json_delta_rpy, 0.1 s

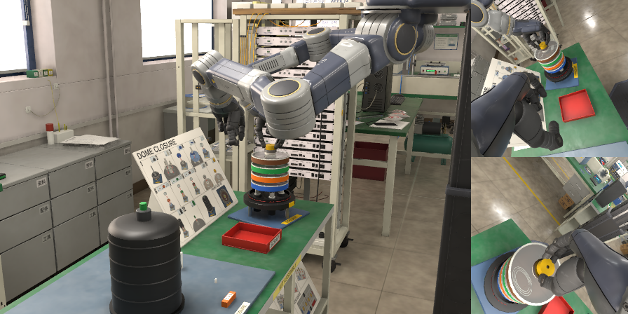R 481 -142 246, 0 0 -100, -93 -36 0, 24, tips 15 27 124, 24 65 126, 6 66 125, -10 43 56, -22 42 51. L 441 177 315, -14 -3 -99, -23 97 0, 29, tips 16 -16 107, 16 -78 107, 6 -44 74, -10 -40 66, -22 -39 60. Base. Camera -111 1341 611, 42 -87 -25, -90 -44 0

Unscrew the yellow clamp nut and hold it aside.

{"right": {"grip": 0.09}, "left": {"position": {"x": 0.0, "y": -0.4, "z": 0.1}}}
